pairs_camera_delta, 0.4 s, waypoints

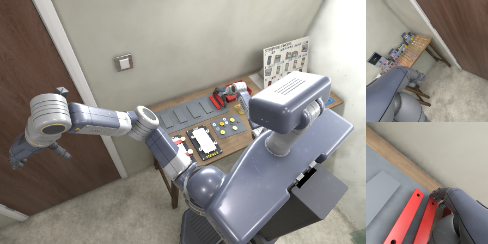R 248 -149 1421, -4 60 80, -44 -73 52, 96, tips 16 -20 119, 21 115 119, 4 115 120, -12 108 121, -28 106 101. L -392 97 598, -4 60 80, 100 0 5, 96, tips 15 12 123, 21 -106 124, 4 -106 125, -13 -107 122, -28 -104 102. Base. Camera 1919, 4 -60 -80

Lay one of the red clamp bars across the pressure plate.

R: position x=-18 y=+7 z=-57 rotation rx=+0.5 ry=-9.5 rz=-12.6 thumb thumb_x=+0 thumb_y=+6 thumb_z=+2 index index_x=+0 index_y=-8 index_z=+3 middle middle_x=+0 middle_y=-5 middle_z=+1 ring ring_x=+0 ring_y=+0 ring_z=+0 little little_x=+0 little_y=+0 little_z=+0 | L: position x=+0 y=+0 z=+0 | base forward=+0 left=+0 turn_left=+0.0
